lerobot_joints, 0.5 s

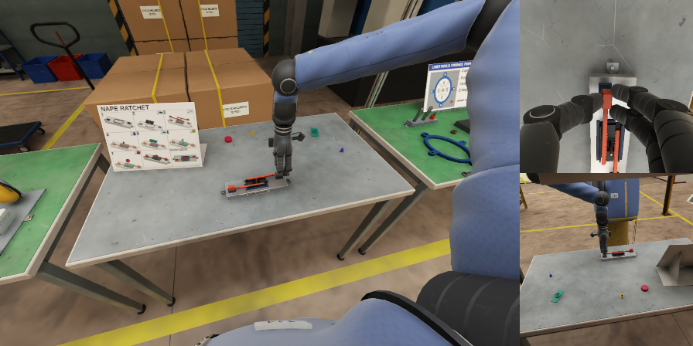R joints 114 41 -121 118 -70 12 -15, 658 -223 70, -6 0 -100, -100 2 6, 7, tips 0 -15 176, 15 15 178, -15 15 178. Torso joints 653. Base. Camera 136 -23 620, 68 -15 -72, -22 -98 0
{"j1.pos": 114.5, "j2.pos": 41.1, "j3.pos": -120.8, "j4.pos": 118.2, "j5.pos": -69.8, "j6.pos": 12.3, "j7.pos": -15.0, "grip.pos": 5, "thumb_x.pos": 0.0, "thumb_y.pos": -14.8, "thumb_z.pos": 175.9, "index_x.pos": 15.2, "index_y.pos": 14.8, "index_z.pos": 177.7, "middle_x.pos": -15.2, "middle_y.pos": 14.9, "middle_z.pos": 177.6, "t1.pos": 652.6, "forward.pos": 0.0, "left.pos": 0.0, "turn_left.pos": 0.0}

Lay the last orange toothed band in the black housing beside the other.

{"j1.pos": 114.1, "j2.pos": 41.2, "j3.pos": -120.8, "j4.pos": 118.2, "j5.pos": -69.5, "j6.pos": 12.0, "j7.pos": -15.1, "grip.pos": 0, "thumb_x.pos": 0.0, "thumb_y.pos": -2.4, "thumb_z.pos": 170.9, "index_x.pos": 15.2, "index_y.pos": 5.7, "index_z.pos": 174.4, "middle_x.pos": -15.2, "middle_y.pos": 5.5, "middle_z.pos": 174.3, "t1.pos": 652.6, "forward.pos": 0.0, "left.pos": 0.0, "turn_left.pos": 0.0}
